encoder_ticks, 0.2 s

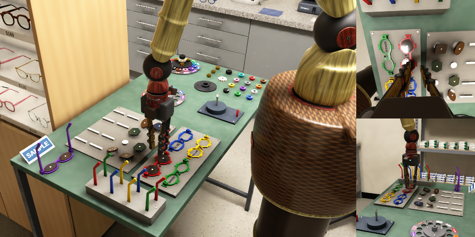R joints -4 25 41 98 0 16 -62, 503 31 50, 0 0 -100, 91 -42 0, 28. Torso joints 418. Base. Camera 378 920 754, 6 -83 -55, -100 -9 3
2007,2329,2514,3164,2048,2230,1345,28,418,0,0,2048

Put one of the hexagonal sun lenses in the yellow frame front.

2040,2366,2488,3109,2053,2274,1308,47,418,0,0,2048
